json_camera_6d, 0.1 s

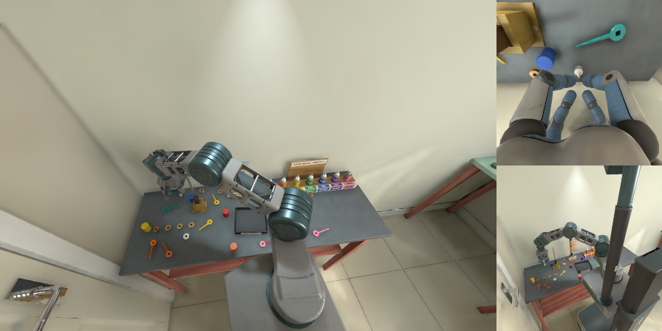R -352 112 871, -6 48 88, -79 -56 25, 23, tips 0 -21 158, 21 0 158, 0 21 158, -21 0 158. Base. Camera 788, 0 -68 -73
{"arm": {"position": [-0.352, 0.112, 0.871], "rotation": [-0.609, 0.679, -0.410, -0.791, -0.558, 0.251], "gripper": 0.023, "thumb": [0.000, -0.021, 0.158], "index": [0.021, 0.000, 0.158], "middle": [0.000, 0.021, 0.158], "ring": [-0.021, 0.000, 0.158]}, "base": [0.000, 0.000, 0.000]}

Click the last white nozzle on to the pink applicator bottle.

{"arm": {"position": [-0.352, 0.115, 0.875], "rotation": [-0.609, 0.679, -0.411, -0.791, -0.560, 0.247], "gripper": 0.023, "thumb": [0.000, -0.021, 0.158], "index": [0.021, 0.000, 0.157], "middle": [0.000, 0.021, 0.158], "ring": [-0.021, 0.000, 0.158]}, "base": [0.000, 0.000, 0.000]}
